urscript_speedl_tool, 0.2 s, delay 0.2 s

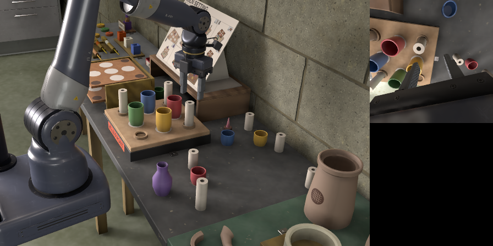R 39 572 1208, 0 100 0, 77 0 -64, 54. Base. Camera 760, 1 49 87, 100 -3 0

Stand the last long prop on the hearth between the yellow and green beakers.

speedl(in_tool([-0.167, 0.167, 0.021, 0.00, 0.00, 0.00]), a=5)
rq_move(127)
set_base([0.000, 0.000, 0.00])
